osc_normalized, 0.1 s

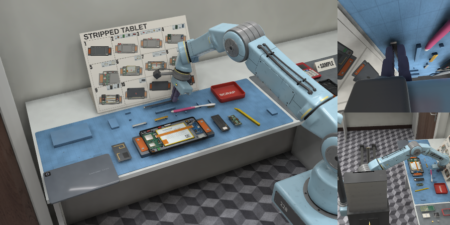R 253 -655 21, 31 0 -95, 1 100 0, 7. Base. Camera 740 480 877, -30 -74 -60, -92 39 -2

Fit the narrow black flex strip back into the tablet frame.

[-0.001, 0.006, 0.031, 0.000, 0.000, 0.000, 0.88, 0.000, 0.000, 0.000]
